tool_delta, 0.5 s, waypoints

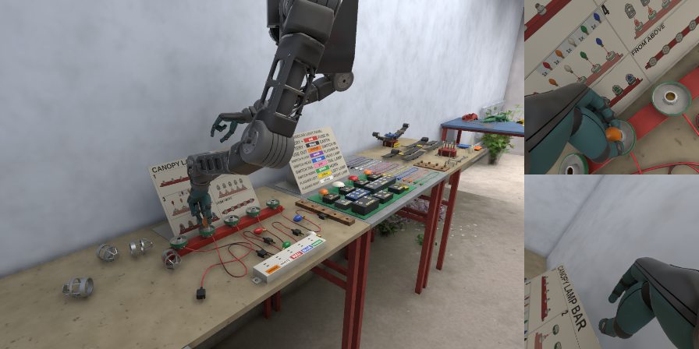R -189 261 1258, -57 81 -12, -79 -58 -19, 16, tips 15 25 125, 15 69 126, 7 44 74, -10 40 66. L -209 504 986, 22 94 -27, 58 -35 -74, 18, tips 16 -29 124, 24 -61 125, 5 -63 125, -10 -40 61. Base. Camera 588, -1 32 95, 100 2 0

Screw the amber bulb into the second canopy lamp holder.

R500500500t500500500i500500500m500500500r500500500 L501501501500457620485t499483495i499508497m500508497r500500497
